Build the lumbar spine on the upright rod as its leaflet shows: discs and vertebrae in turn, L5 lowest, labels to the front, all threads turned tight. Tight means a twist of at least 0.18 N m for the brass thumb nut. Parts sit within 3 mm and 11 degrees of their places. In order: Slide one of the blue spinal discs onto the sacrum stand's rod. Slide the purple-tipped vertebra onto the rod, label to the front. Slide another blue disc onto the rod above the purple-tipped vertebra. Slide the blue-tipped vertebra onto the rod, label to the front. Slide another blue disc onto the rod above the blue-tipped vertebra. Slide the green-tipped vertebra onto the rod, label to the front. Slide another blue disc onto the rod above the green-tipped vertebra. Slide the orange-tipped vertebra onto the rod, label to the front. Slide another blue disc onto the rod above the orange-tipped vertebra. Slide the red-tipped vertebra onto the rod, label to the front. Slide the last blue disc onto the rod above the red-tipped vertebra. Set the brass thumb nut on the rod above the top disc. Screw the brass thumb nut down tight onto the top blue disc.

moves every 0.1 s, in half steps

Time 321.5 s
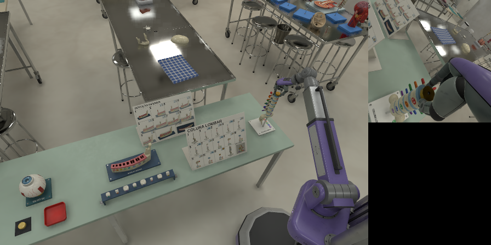C550 R661764529500600500417500556008t516527622i516565623m507535585r492531577l482532569e686722491

R502498499500554500500t505538481i508459481m500498496r500499496l502499496
R502498499500544500500t504532486i507464485m500498496r500499496l502500496
R502498499500540500500t504530487i506465486m500499496r500499496l501500496
R504498498500538500500t503524490i505472490m500499496r500499496l501499496
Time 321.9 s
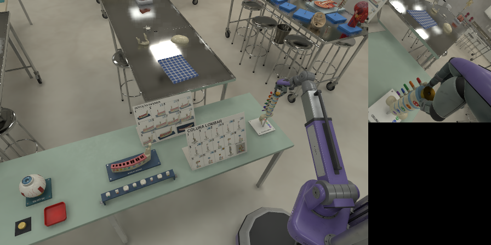C550 R661764529500600500444500583006t515528622i515565623m507533580r492530572l484531563e681722485

R504498498502540499500t502520493i504476493m500499496r500499496l500499496
R504498498500558500500t502518494i504478494m500499496r500499496
R504498498500584500500t502520493i504476493m500499496r500499496l500500498
R502498499500606500500m500499496r500499496l500501498
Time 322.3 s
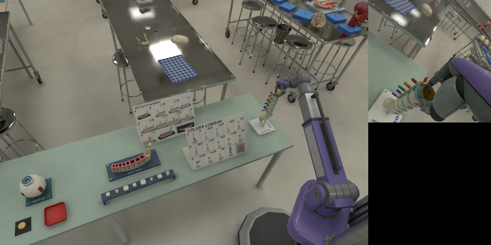C550 R662764529499600500477500597006t515528622i517566623m507532575r492529568l483530559e674722480

R501498497501616497500t503521492i502473491m500500497r500500496
R501498497501616497500t504525490i504469489
R503498496499618498500t504528488i506466487m500501498r500500497
R502498495499618498500t504531486i507463485m500501498r500501497
